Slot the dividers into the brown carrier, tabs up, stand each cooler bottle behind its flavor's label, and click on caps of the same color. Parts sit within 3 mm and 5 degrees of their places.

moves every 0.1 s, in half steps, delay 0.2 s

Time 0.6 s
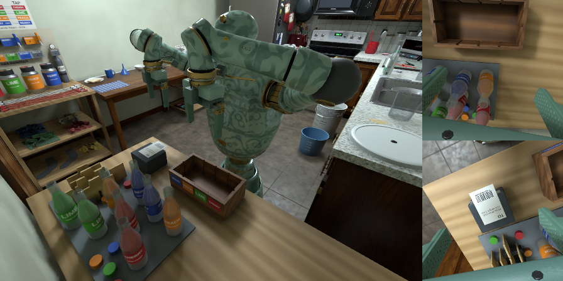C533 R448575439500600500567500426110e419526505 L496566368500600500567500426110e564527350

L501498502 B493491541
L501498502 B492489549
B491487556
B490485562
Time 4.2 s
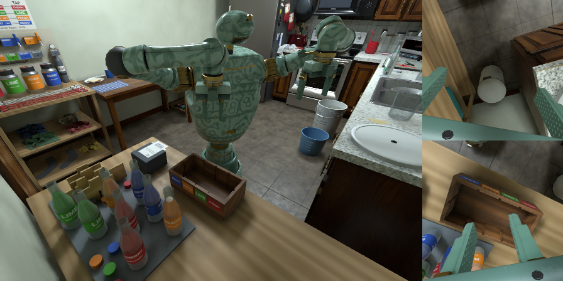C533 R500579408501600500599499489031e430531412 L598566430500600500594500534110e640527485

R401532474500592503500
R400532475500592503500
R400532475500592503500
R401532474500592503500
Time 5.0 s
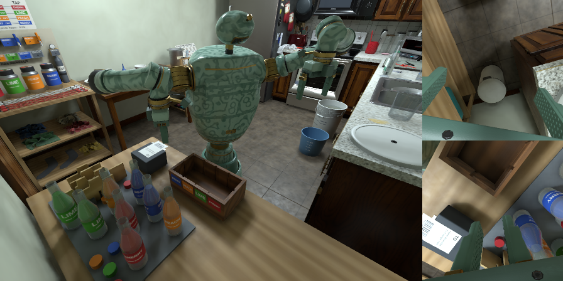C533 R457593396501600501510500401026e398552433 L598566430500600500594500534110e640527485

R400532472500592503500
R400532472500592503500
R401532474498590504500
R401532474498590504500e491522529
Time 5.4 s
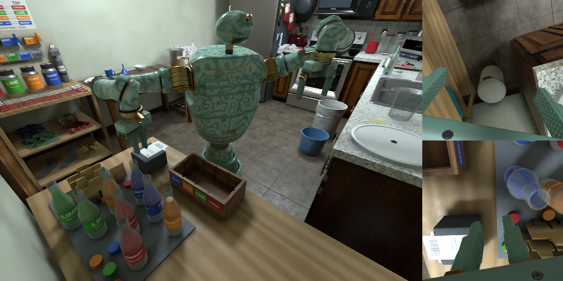C533 R433601389501600501438501422026e391562446 L598566430500600500594500534110e640527485

R400532472500592503500e495520522
R400532472500592503500e497518515
R400530472500592503500
R400530472498590504500
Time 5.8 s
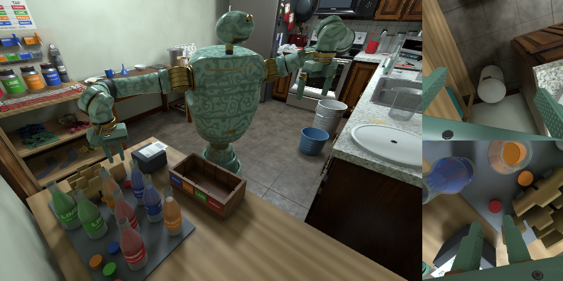C533 R415607384501600501405501470026e389566450 L598566430500600500594500534110e640527485

R401530474498588504500
R411528476498580504500
R427522479498568501500
R447514484498548501500
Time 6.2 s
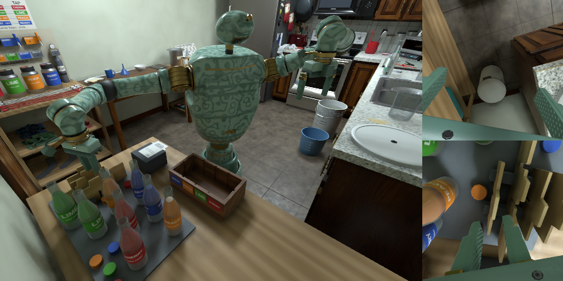C533 R394614378501600501406501535026e389567451 L598566430500600500594500534110e640527485

R468508490498528504500
R486502493498512504500
R496498498498504501500
hold
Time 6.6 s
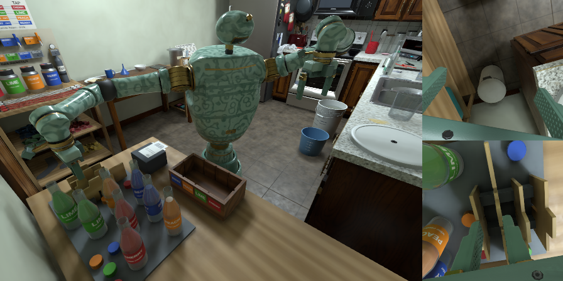C533 R385618375500600500422500562026e390565448 L598566430500600500594500534110e640527485

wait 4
R500498500
hold
hold
hold
R495508510500502500500
R490520516499504498500
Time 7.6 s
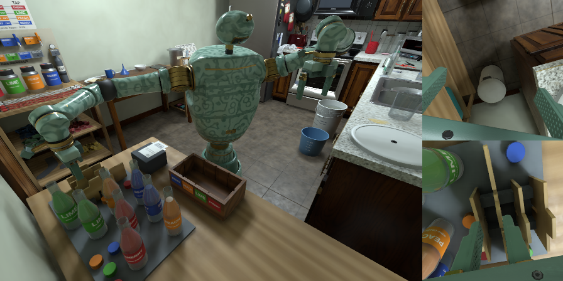C533 R384617375500600500422500563026e390565448 L598566430500600500594500534110e640527485

R493540514
R498554507
R498548501
R500530500
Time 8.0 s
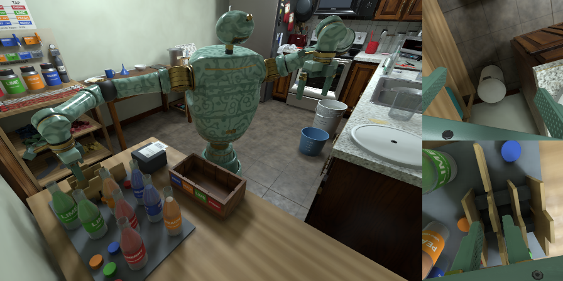C533 R383622377501600499423501564026e389567450 L598566430500600500594500534110e640527485

R501514502
hold
hold
R500498500500500500474
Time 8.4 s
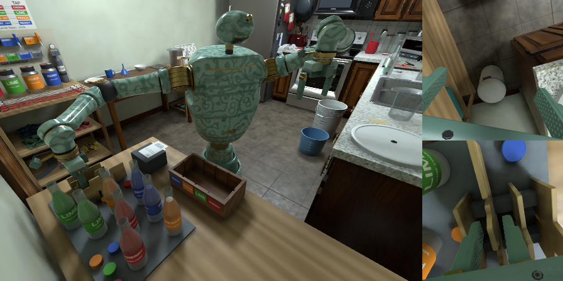C533 R383629377501600499423501564026e390567450 L598566430500600500594500534110e640527485

hold
hold
hold
hold
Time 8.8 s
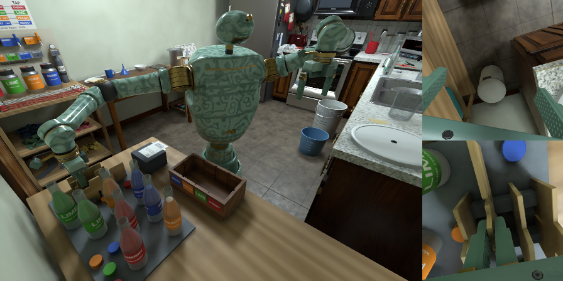C533 R383629377501600499423501564005e390567450 L598566430500600500594500534110e640527485

hold
R498482501
R500460500
R503430503
R508406506500496500500
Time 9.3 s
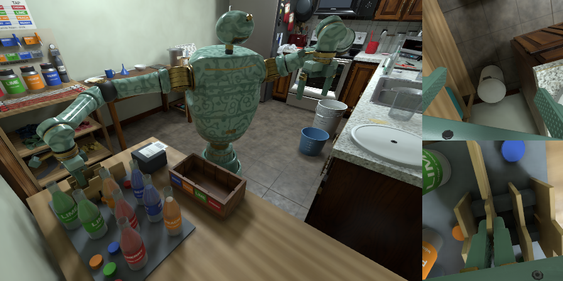C533 R383626377501600499423501564006e389567450 L598566429500600500594500534110e640527485

R521396516500492500500
R536400527502486499500
R555416543502478499500
R571436555502472499500
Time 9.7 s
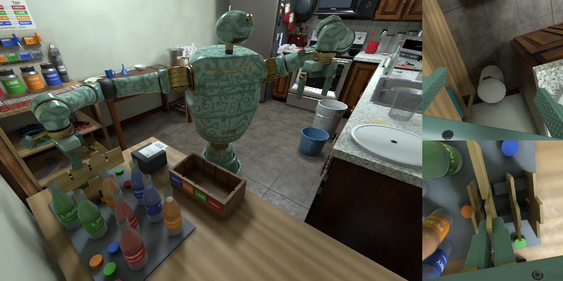C533 R386608380501600498421501561006e389566452 L598566430500600500594500534110e640527485

R581458565503468500500e490496537 Le500500500
R587476568503466500500e491490542 Le500500500
R591492567502464499500e494486539
R595500566502462499500e495490531
